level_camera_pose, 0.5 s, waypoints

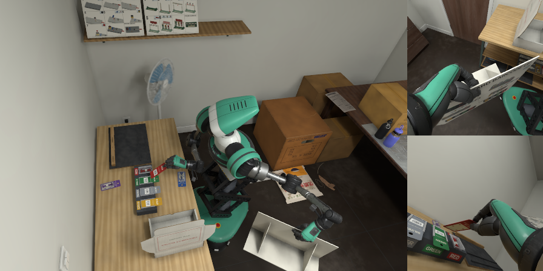R -149 1393 1071, -87 48 6, -49 -87 -5, 0, tips 15 43 125, 17 52 126, 6 44 69, -10 41 61, -21 41 55. L 576 1327 638, -29 83 48, 52 -28 81, 0, tips 15 -39 124, 22 -52 126, 4 -52 125, -12 -50 122, -26 -47 108. Base. Camera 1553, 5 71 70, 100 -7 0
R463848518413548506451413495000t500500500i500500500m500500500r500500500l500500500 L644832409471583548552472581000t500500500i500500500m500500500r500500500l500500500 B500500500

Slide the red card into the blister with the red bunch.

Rt500504498i501496499 L644831410471583548552472581000t502473488i497520490m500502499r500501500l501501499 B459439499
